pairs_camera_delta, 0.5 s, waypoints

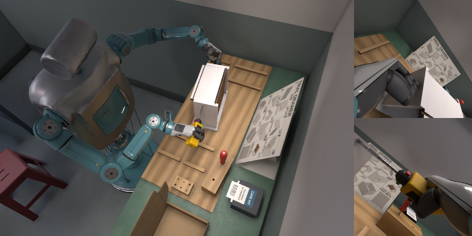R 107 97 1079, 69 53 49, 62 -9 -78, 0, tips 19 54 99, 24 49 111, 5 41 99. L 203 -273 1260, -1 92 -38, -92 -15 -35, 0, tips 21 -44 80, 17 -47 124, 6 -44 75. Base. Camera 1172, -11 -51 -85

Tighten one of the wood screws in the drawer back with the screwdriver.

R: position x=+3 y=-7 z=+4 rotation rx=-0.1 ry=+0.0 rz=-0.4 thumb thumb_x=+6 thumb_y=+23 thumb_z=-20 index index_x=-8 index_y=-13 index_z=-10 middle middle_x=+1 middle_y=-11 middle_z=-14 | L: position x=-4 y=+11 z=-5 rotation rx=-0.1 ry=+0.1 rz=+0.5 thumb thumb_x=+0 thumb_y=+0 thumb_z=+0 index index_x=+0 index_y=+0 index_z=+0 middle middle_x=+0 middle_y=+0 middle_z=+0 | base forward=+0 left=+0 turn_left=+0.0
